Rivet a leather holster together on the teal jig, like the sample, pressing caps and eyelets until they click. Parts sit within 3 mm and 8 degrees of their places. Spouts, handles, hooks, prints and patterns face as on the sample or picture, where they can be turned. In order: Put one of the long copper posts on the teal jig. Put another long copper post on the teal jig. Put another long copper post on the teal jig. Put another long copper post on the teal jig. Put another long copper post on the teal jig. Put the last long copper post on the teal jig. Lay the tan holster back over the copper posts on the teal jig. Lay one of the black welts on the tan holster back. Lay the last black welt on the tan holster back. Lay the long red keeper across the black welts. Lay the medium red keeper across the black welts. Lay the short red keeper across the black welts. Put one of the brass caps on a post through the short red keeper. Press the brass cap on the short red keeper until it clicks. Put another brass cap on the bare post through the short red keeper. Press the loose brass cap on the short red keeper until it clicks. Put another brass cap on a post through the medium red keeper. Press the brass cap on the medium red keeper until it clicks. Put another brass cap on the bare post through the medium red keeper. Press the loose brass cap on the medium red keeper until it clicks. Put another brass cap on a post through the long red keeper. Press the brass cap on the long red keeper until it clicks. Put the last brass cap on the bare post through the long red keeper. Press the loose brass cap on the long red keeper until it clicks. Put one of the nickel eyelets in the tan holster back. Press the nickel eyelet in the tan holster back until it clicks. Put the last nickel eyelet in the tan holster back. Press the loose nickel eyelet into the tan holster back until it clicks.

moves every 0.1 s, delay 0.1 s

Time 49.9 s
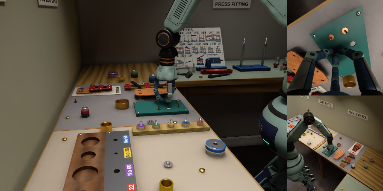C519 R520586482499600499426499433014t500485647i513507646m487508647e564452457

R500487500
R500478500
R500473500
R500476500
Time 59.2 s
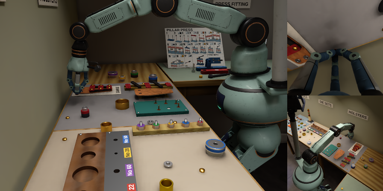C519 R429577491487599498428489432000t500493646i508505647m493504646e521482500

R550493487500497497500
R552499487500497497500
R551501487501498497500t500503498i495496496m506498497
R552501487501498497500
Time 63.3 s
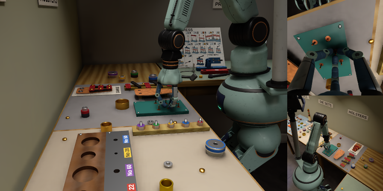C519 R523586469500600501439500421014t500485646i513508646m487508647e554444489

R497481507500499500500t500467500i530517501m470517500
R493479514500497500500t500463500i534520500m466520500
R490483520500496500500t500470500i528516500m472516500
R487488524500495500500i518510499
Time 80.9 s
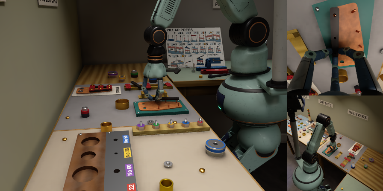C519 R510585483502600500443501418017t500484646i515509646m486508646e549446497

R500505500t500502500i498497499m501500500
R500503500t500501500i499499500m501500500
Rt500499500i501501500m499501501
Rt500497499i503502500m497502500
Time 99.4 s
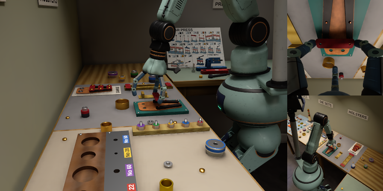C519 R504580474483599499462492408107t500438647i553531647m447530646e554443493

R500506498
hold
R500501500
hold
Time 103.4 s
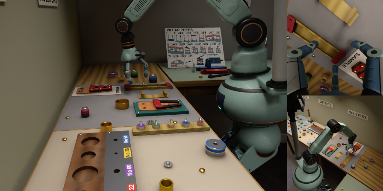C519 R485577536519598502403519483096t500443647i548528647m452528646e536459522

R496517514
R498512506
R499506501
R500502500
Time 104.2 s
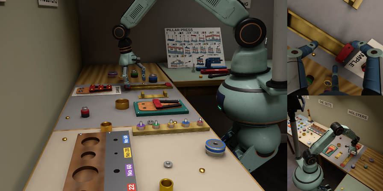C519 R483583542520598502403520487096t500443647i548528647m452528646e533464524

R500509498
R500509499
R500506500
R500503500
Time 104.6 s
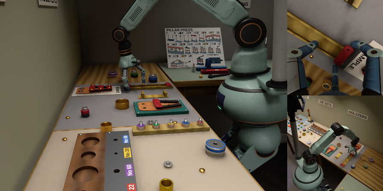C519 R483587541520598502403520487096t500443647i548528647m452528646e532466524

hold
hold
Rt500505500i496497500m504498500
Rt500502500i498499500m502499500
Rt500505500i496498500m504498500
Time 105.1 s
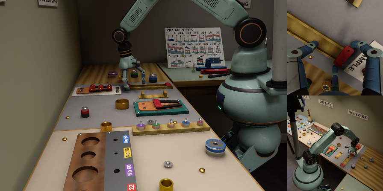C519 R483587541520598502403520487093t500445647i547527647m453527646e532466524

Rt500501500i499499500m501499500
Rt500502500i498499500m502499500
Rt500499500m502499500
Rm501500500
Rt500501500i498499500m502499500
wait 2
R500496500i499500500m501500500
R500491500m501500500
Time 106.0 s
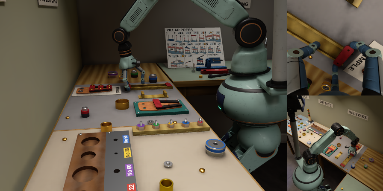C519 R483587541520598502403520487087t500448647i545526647m455526647e532465524

R502483497m501500500
R506477491m501500500
R514476480m501500500
R521479470m501500500
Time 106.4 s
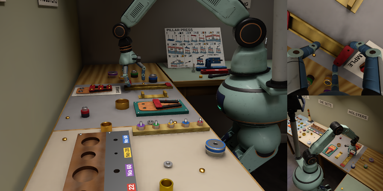C519 R485579538520598502403520487087t500448647i545526647m455526647e537458521

R525486462m501500500
R527494459500500499500
R528499459
R528500459
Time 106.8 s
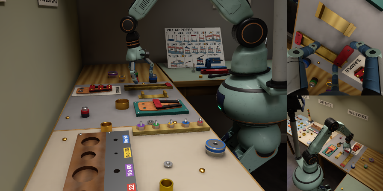C519 R496574522520598503403520487087t500448647i545526647m455526647e545449513

R528500459
R528500458
R528500458
R528501458
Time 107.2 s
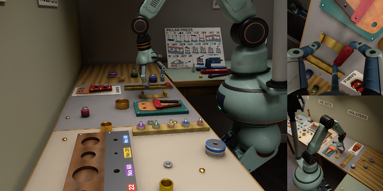C519 R509574504520598503403520487087t500448647i545526647m455526647e551444505

R528501459
R527501459
R526505461
R523510465
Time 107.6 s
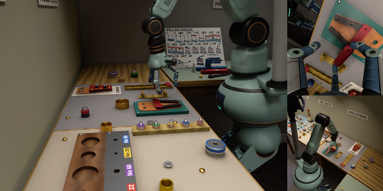C519 R521574486520598504403520487087t500448647i545526647m455526647e556441497

R517514475
R510516487
R504512495
R500506499
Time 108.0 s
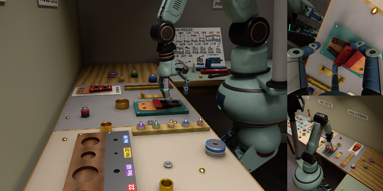C519 R528580476520598503403521488087t500448647i545526647m455526647e554443493

hold
hold
R500500500
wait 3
R499502500
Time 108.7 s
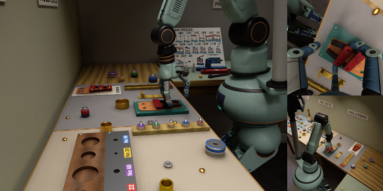C519 R528581476520598503403521488087t500448647i545526647m455526647e553444493

R498503500i498500500
R498503500
R499503500
R500504500
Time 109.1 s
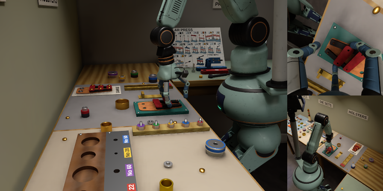C519 R527583476521598503403521487087t500448647i544526647m455526647e552445492

R500505500t500495500i503502500m496503501
R500504500i504503500m495504501
Ri505503499
Ri503501500m498501500
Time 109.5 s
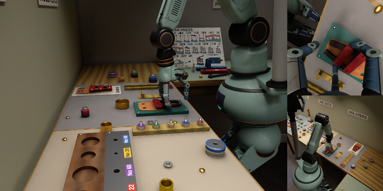C519 R527584476520598503403521488096t500444647i548528647m451529648e551446492

Rm500500499
Rm500499499
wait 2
R500494500t500506500i491495500m504498500
R501487503t500510500
R502482513t500504500i496498500m504498500
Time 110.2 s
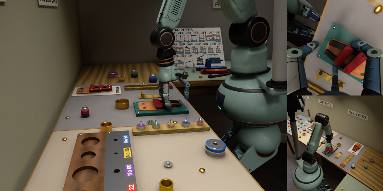C519 R527582476520598503403521487091t500446647i546526647m453527647e553444493

R502480525t500503500i497498500m504497500
R504485537t500502500m504497500
R505491546501500499500t500499500i499500500m500499500
R505497548t500504499i494497499m505497499
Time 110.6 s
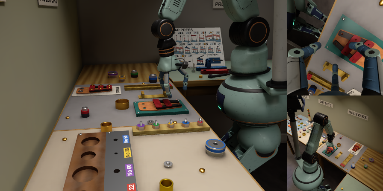C519 R529575489520598502403520488081t500452647i541524647m457524647e559439501

R504499548501500498500t500500499i499500500m501500500
R505500549t500505499i494497499m506497499
R505500549t500500501i502501500m500500501
R505500550501499499500
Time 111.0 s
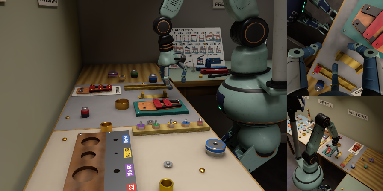C519 R531575511522597502403522488074t500454646i538522646m460523646e560438510

R505500549t500499500
R504501549501500499500
R504502549
R504506547501500499500
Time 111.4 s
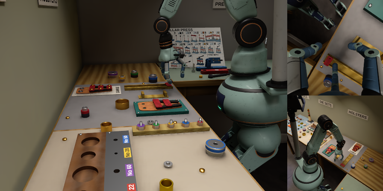C519 R532575533523597502404524487077t500453646i540523646m459523647e560439519

R504511542
R502515529501500499500
R501517516
R500512505
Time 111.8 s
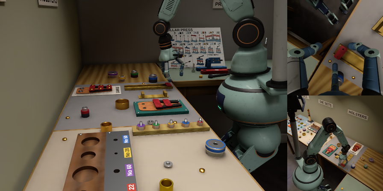C519 R534580548525597502404525488077t500453646i540523646m459523647e555444527

R500506501
R500502500
hold
hold
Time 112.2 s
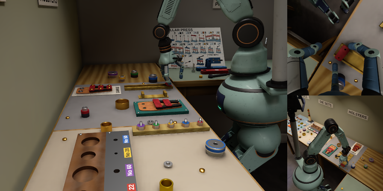C519 R534582549525597503404525488077t500453646i540523646m459523647e554445527

R500504500
R500508500
R500510500
R500510500501500500500
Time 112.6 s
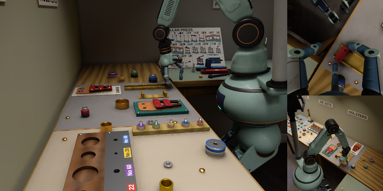C519 R534585549525597503404525488077t500453646i540523646m459523647e552446528

R500507500
hold
R500501500
Rt500505500i496497500m505498499
hold
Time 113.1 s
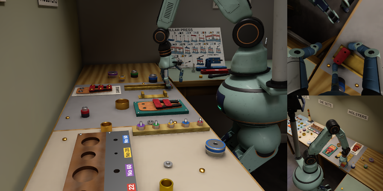C519 R534587549525597504404525488077t500454646i540523646m459523647e551447529

hold
Rt500501500m501499500
Ri500500501
Rt500501500i499500500m501499500
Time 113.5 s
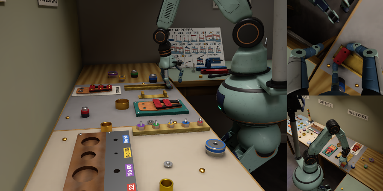C519 R534587549525597504404525488068t500458646i537521646m463521646e551447529

hold
hold
R500496500i498499500
R500490499i499500500
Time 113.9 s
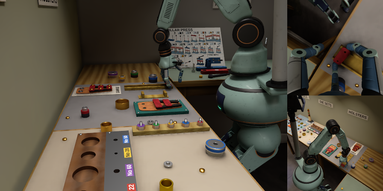C519 R534586549525597504404525488067t500459646i536521646m463521646e551447528

R500482495
R499475489
R498475474m502499500
R498479460
